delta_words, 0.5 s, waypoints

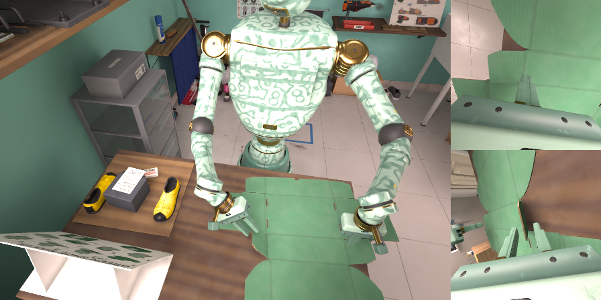R 72 777 418, 63 72 -29, -73 68 7, 31. L 382 777 374, -1 100 -1, -98 -1 19, 0. Base. Camera 838, -1 70 71, 100 1 0

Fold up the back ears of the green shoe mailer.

R right 13 down 12 near 5 tipaway 0 close 31 L right 0 tipaway 0 open 1 B500500500
